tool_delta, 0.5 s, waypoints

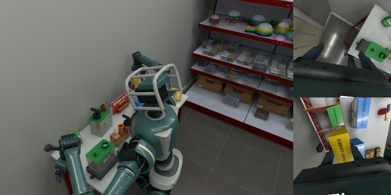R -35 968 1550, 11 99 -7, 83 -13 -55, 48. L -336 848 573, -24 97 8, 32 0 95, 110. Base. Camera 1170, 2 60 80, 100 -3 0

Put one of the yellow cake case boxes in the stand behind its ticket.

R502493556500500500496 L500500500 B500500500
